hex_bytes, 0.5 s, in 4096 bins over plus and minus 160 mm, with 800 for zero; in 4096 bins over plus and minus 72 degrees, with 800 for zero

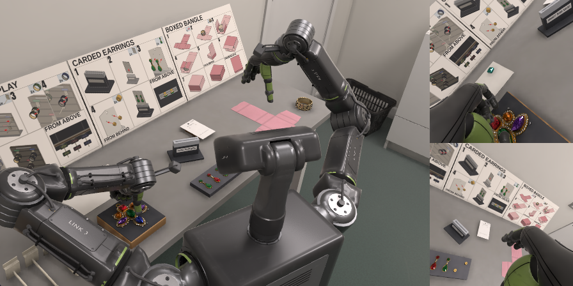R 169 618 1115, 0 100 0, -53 0 85, 96, tips 15 -12 123, 21 106 124, 4 106 125, -13 107 122, -28 104 102. L -158 891 903, 1 100 0, 51 0 -86, 25, tips 17 -21 106, 16 -79 108, 6 -43 74, -10 -40 66, -21 -39 59. Base. Camera 1790, 5 59 81, 100 -8 0

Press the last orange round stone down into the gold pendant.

80080080080080080000080080080080080080080080080080080080080080080060A8BA437800800800BC88008008008138467F4800800800800800800800800800800800800
